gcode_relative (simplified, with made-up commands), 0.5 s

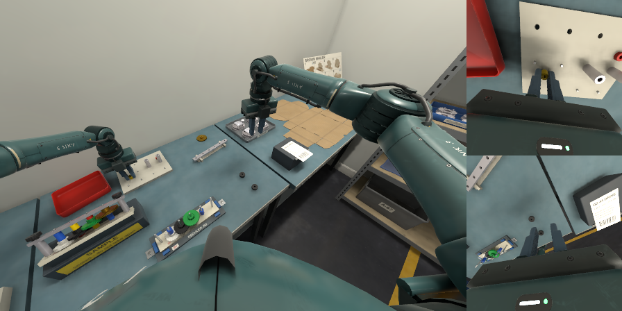R 584 -125 201, 0 0 -100, 30 -96 0, 26. L 544 393 29, 1 0 -100, 48 -88 1, 13. Base. Camera 111 -6 542, 71 -5 -70, -7 -100 0

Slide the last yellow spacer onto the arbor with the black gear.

T2 G91 G1 X-23.9 Y-26.3 Z37.3 A0.0 B0.0 C-5.9 S0.0
